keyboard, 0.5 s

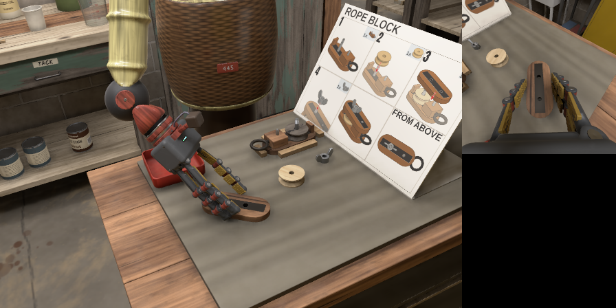R -37 579 677, 66 72 -23, -32 -1 -95, 59. Camera 621, -4 57 82, 100 7 0

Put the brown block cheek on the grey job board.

> f1 z16
